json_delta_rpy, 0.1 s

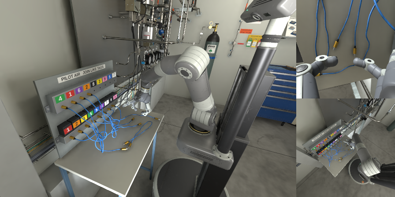R 484 12 820, 17 9 -98, 98 -6 16, 37, tips 0 -31 158, 30 122 160, 0 29 160, -30 123 158. Camera 97 750 1353, 36 -82 -45, -90 -43 6

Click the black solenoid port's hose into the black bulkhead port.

{"arm": {"position": {"x": 12.4, "y": 3.0, "z": -10.5}, "rotation": {"roll": -1.4, "pitch": 0.2, "yaw": -1.0}, "index": {"index_x": 0.0, "index_y": 1.4, "index_z": -1.4}}}
